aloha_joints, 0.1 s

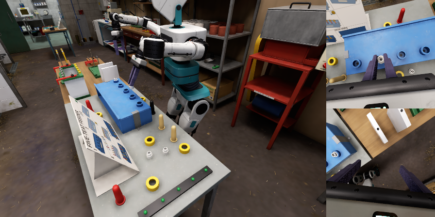R joints 137 75 -121 100 -76 103 53, 400 -439 275, 0 0 -100, -50 -87 0, 128. L joints 104 24 -96 126 -107 94 112, 422 75 204, 49 9 -87, 18 -98 -1, 20. Torso joints 358. Base. Camera 529 1015 643, -26 -78 -57, -94 34 -4
[1.819, 0.411, -1.677, 2.200, -1.870, 1.636, 1.957, 0.16, 2.392, 1.304, -2.103, 1.738, -1.333, 1.798, 0.925, 1.00, 0.358, 0.000, 0.000, 0.000]

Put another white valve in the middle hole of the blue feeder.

[1.795, 0.217, -1.670, 2.089, -1.879, 1.651, 2.027, 0.11, 2.392, 1.306, -2.103, 1.740, -1.333, 1.796, 0.926, 1.00, 0.359, 0.000, 0.000, 0.000]
